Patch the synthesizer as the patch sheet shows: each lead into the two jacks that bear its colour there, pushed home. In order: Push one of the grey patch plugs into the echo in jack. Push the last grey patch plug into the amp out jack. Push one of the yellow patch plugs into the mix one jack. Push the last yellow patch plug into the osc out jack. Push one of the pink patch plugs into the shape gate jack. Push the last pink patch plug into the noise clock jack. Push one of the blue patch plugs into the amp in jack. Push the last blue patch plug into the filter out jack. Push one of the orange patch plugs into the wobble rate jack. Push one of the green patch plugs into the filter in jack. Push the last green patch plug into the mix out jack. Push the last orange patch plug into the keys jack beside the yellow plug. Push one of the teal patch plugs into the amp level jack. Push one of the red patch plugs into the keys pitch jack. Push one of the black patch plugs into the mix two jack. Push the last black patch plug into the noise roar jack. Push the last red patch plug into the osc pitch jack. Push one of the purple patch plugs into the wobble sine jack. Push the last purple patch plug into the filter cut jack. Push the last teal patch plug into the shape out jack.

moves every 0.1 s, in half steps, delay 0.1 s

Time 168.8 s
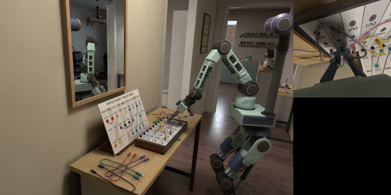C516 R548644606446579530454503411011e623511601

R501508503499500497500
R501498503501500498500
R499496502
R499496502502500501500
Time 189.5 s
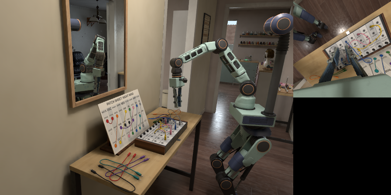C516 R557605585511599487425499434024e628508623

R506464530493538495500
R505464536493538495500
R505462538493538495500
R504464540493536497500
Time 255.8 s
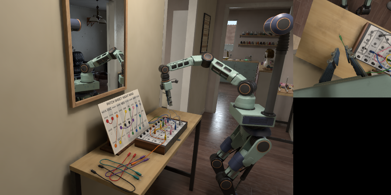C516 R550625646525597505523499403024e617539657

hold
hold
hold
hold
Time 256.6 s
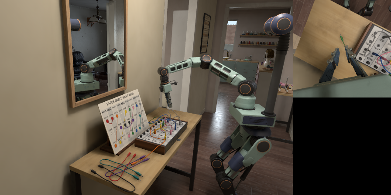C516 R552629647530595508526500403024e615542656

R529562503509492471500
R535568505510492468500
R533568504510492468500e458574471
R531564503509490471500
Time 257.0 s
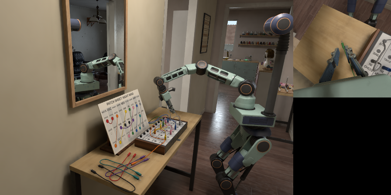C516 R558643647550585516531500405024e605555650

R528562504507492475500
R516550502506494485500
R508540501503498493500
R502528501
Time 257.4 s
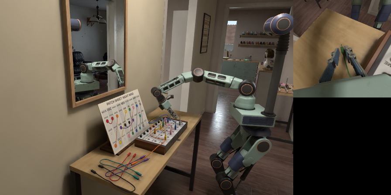C516 R563655648560577522535499406024e600566645

R500520500
R500510500
hold
R501506498500498500500
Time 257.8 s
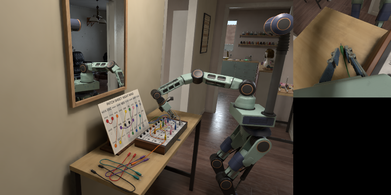C516 R563657648560577522535499406024e600568645

hold
R500506500500500500490
R500504500500500500490
R500500500500500500490
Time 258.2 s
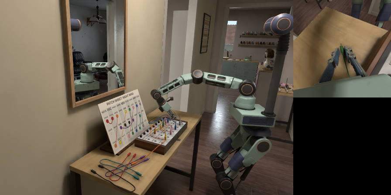C516 R563657648561576523535499407016e600568644

R500500500499500502484
hold
R500500500500500500500
hold
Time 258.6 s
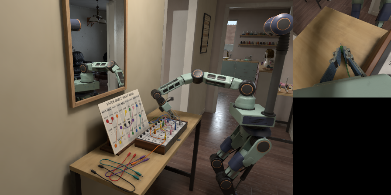C516 R563657648560577522535499406011e600568645

hold
R500482500
R498464499499502504500
R496438494498506510500e519450522
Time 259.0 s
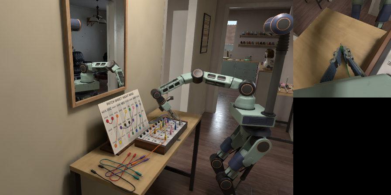C516 R562653648559577522535500406011e601565645

R493418491496510516500
R488406487493514523500
R485404484489516528500
R484404479490518531500e558416533
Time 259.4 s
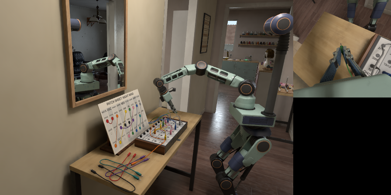C516 R560634645547587514527501404011e609547652

R484404475492520533500
R484410468492518531500
R483410461494518532500
R481416454494518532500e558432501
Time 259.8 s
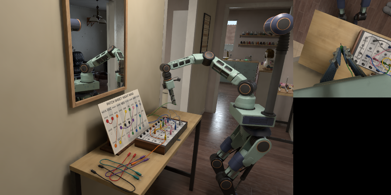C516 R556614638525597504513501401011e623529655

R481422448496518533500e555438495
R482432442497520531500
R482440431499518532500
R481450422500518534500
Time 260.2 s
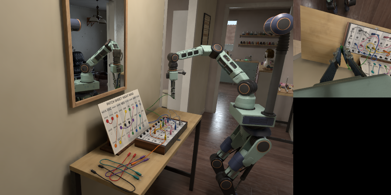C516 R552598625501600500498500400011e634515652

R483462416502518533500e543448461
R488480410502518533500e535454453
R487496405502518533500e530456443
R492512405504516534500e523460434
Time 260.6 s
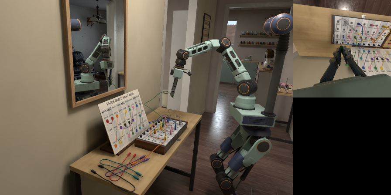C516 R550594606477597504484500401011e642505641

R496526404505518532500e514466424
R499540408507518533500e502474417
R501552413509518533500e487486416
R506564419509518533500e469500418
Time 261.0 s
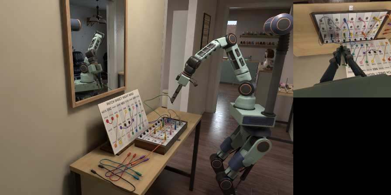C516 R549602586455588514471501404011e642499624

R509568426509518531500e451516421
R511576431512518530500e429536422
R511580438512518530500
R511580449509514527500
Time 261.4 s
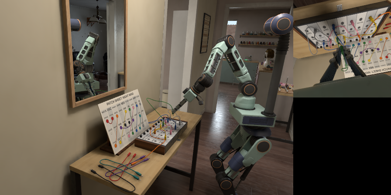C516 R552618571439574528458500409011e628506606

R508574462507510520500
R505566481505506510500
R503560493500504504500
R503542499
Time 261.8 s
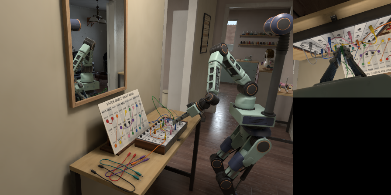C516 R553633566434567534454499411011e617518595

R500526500500500500500
R500514500
hold
hold
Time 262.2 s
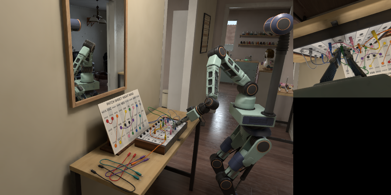C516 R553636566434566534453499411011e615521594

hold
hold
hold
hold
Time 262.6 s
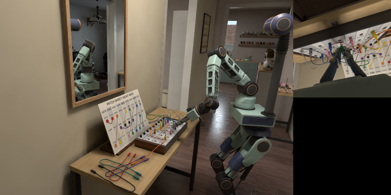C516 R553636565434567534454499411011e615521594

hold
hold
hold
hold
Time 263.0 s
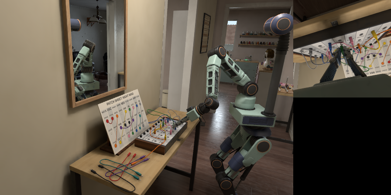C516 R553636565434567534454499411011e615521594

hold
hold
hold
hold
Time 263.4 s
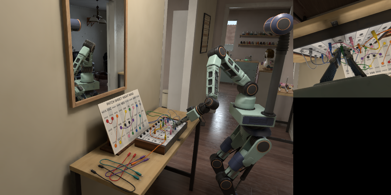C516 R553636565434567534454499411011e615521594

hold
hold
R501506503
R501514503501500503500
R502516501
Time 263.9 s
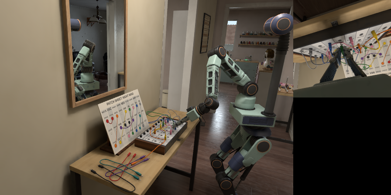C516 R553637566433566534453499412011e614522593

R503514499
R500516500
R499516502
R500512500
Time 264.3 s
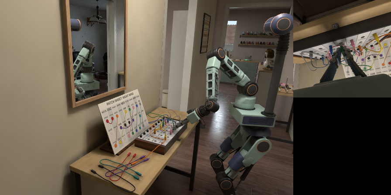C516 R553640566433565535454499411011e613524592

hold
hold
hold
hold
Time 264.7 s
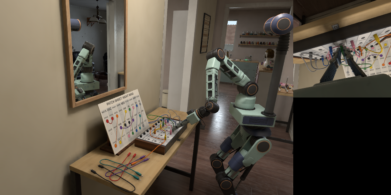C516 R553641566432565535454499411011e612524592

hold
R502514501
R502522501
R502526501
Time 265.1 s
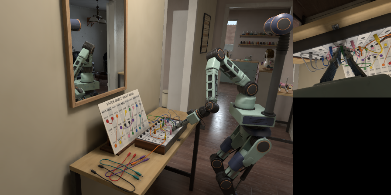C516 R553642566432565535454499411011e612525591

R502528501e486520503
R500528500
hold
hold
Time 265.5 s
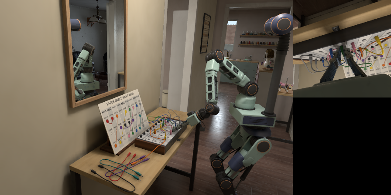C516 R553643566431564535453499412011e610527591

hold
hold
hold
hold
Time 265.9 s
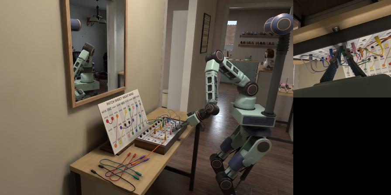C516 R553643566431564535453499412011e610527591

hold
hold
hold
hold
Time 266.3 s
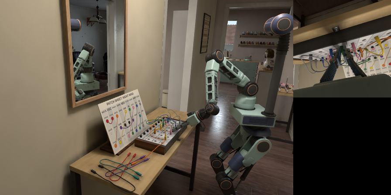C516 R553643566431564535453499412011e610527591

hold
R500508500499500497500
R500498500
R500496500500500500500
hold
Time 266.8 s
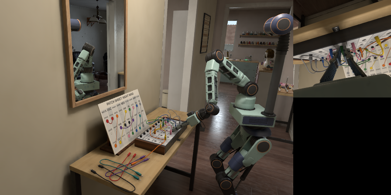C516 R553643566432564535453499411011e611527591

hold
R500496500500500500510
R500496500500500500508
hold
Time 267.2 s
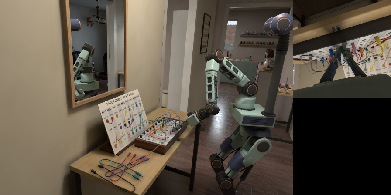C516 R553643566432564535453499411016e611526591

hold
hold
hold
R500484500500500500505
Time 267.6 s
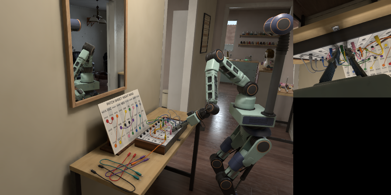C516 R553643566432564535453499411019e611526591

R500464500
R502436501500502500500
R503420503499506497500
R508420507495512492500
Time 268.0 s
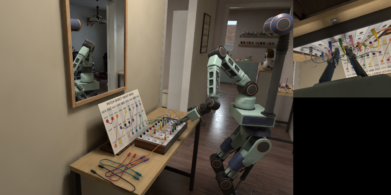C516 R554631566433564536452499412024e618518594

R512426513494520489500
R517440517491526486500e530468529
R520450516487530482500
R521454523486532482500
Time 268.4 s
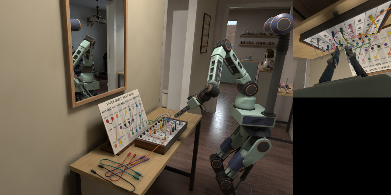C516 R557616569447574542437499422024e626509601

R522458528485532484500
R521460534485532484500
R520464538484532485500
R518466541482532487500
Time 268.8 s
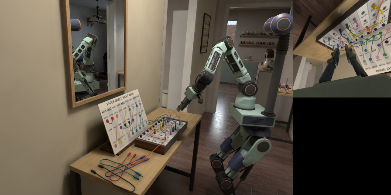C516 R562608576467584542420499440024e631505607

R517470545482532487500
R516474549481532488500e519488539
R515476551480532490500
R515480555479532492500
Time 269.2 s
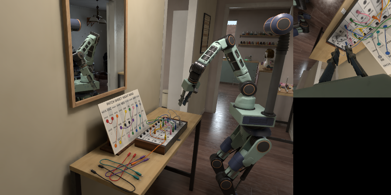C516 R565602586484592535408499461024e637501615

R513484554479532492500
R512488558479532492500
R509490559479530494500
R509494559480530497500
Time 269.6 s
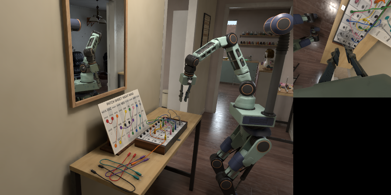C516 R568599599496598522401499483024e643498622

R509498559479532498500e527496536
R507500560478532500500
R506502562478532500500
R505506560478530502500
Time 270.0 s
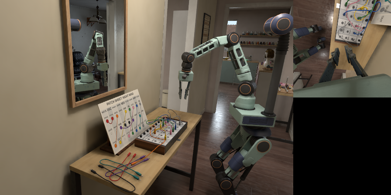C516 R570598612499600506400499508024e649497629

R503508559478530502500
R502510563479532505500
R501512560478532507500
R501514560480532507500e522504538
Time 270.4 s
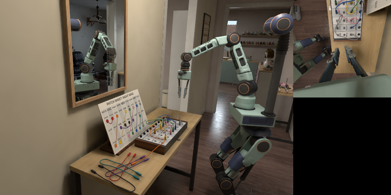C516 R570600625496599489405499531024e654497636

R497518557480530507500
R496520556479530509500
R496522556480532512500
R494524554482532513500
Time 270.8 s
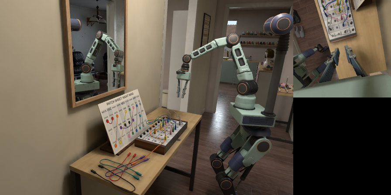C516 R569605637485596476415500553024e658499644

R491526550482530513500
R488526549484530513500
R489526545486528514500
R492518531489520511500
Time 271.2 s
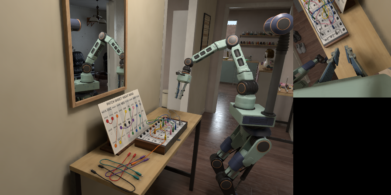C516 R567610647470590470429500570024e662502652

R496512522493514508500
R498506510
hold
hold
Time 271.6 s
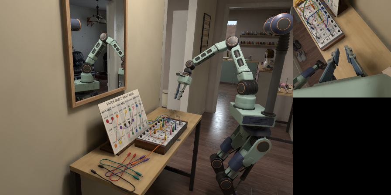C516 R566612650465588469433500575024e663503655

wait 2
B500501500
B501503500
B502506500
B503508500
